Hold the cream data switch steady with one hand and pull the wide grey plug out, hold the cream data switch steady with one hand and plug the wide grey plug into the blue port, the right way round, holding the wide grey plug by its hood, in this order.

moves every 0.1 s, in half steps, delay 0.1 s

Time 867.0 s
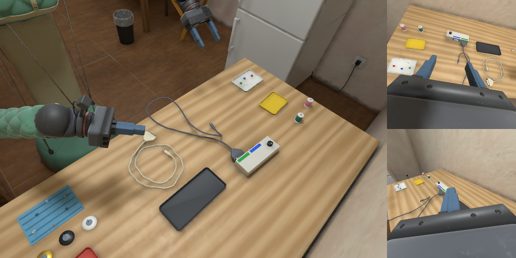C551 R480631355599516504508478403000e316672395 L528632460553559439424501435070e482610619

R557494515487494504500 L520494448e528536435
R565492516484494503500 L522492440e522556423
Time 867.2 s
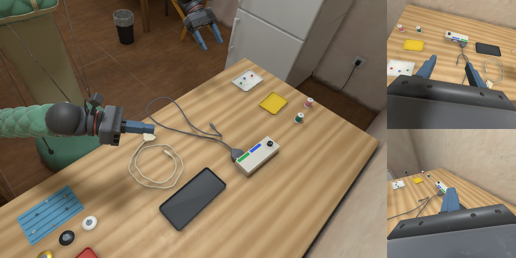C551 R486631356598518506511473404000e321669394 L530631455551561440424501436070e486610614

R574494520482494503500 L525492431e518568412
R580494519481492505500 L528494422e516572400
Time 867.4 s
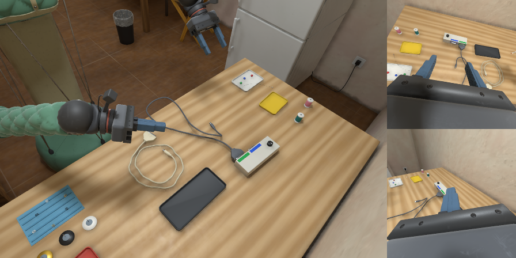C551 R494631358598520507513468406000e326666392 L533631448551561439423500436070e489614607

R591492523479490506500 L530492414e516570390
R595492523479490506500 L530492410e515564384
